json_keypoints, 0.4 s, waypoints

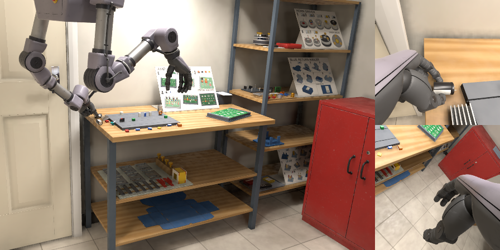R 313 -288 283, -21 -5 -98, 98 0 -21, 60, tips 15 9 125, 24 84 126, 5 84 125, -14 85 122, -36 84 110. L 336 368 15, 60 -15 -79, -10 -99 12, 8, tips 14 -31 124, 22 -65 125, 5 -44 70, -11 -40 62, -27 -38 56. Base. Camera -751 -1412 564, 69 67 -27, 71 -70 6
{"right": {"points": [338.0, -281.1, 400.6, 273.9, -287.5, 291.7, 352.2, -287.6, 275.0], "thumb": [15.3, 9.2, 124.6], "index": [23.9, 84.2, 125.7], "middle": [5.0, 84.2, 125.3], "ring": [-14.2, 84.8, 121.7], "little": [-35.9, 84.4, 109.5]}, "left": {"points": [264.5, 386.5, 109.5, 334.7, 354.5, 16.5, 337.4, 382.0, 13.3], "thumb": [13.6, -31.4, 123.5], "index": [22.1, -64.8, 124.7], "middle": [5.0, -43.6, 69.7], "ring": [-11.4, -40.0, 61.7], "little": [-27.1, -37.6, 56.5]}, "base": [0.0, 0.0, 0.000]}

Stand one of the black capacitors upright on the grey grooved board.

{"right": {"points": [338.2, -280.4, 400.6, 274.1, -286.7, 291.7, 352.6, -286.8, 275.1], "thumb": [15.4, 8.8, 124.5], "index": [24.0, 84.4, 125.7], "middle": [5.0, 83.7, 125.3], "ring": [-14.6, 85.5, 121.7], "little": [-35.8, 84.3, 109.7]}, "left": {"points": [264.5, 386.5, 111.5, 335.1, 358.3, 18.1, 337.1, 378.1, 15.8], "thumb": [16.8, -46.0, 119.1], "index": [21.1, -50.7, 120.0], "middle": [5.0, -43.6, 64.9], "ring": [-11.4, -41.0, 56.8], "little": [-27.1, -38.7, 53.1]}, "base": [0.1, -0.1, 0.000]}
